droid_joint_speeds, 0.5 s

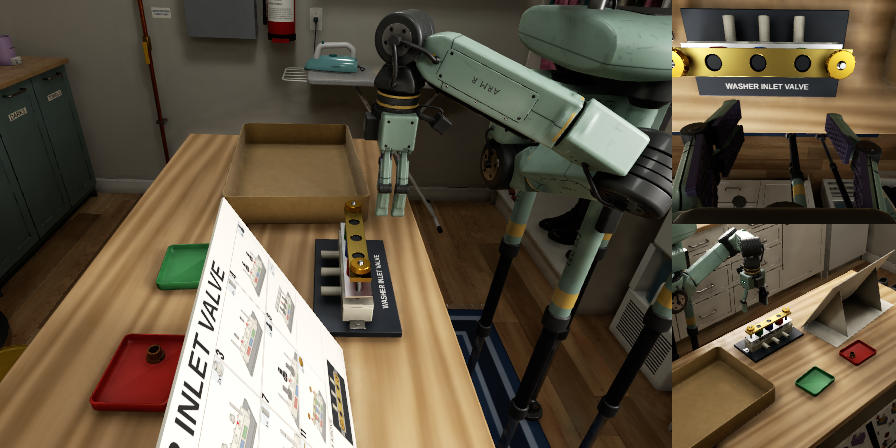R joints -97 109 58 115 58 109 151, 526 200 1050, 1 0 -100, 1 -100 0, 80. Torso joints 610. Base. Camera 638 844 1383, -4 -85 -52, -100 2 4

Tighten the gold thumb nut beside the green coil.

[-0.15, -0.03, -0.03, -0.01, 0.01, 0.05, 0.02, 0.34, 0.001, 0.000, 0.000, 0.000]
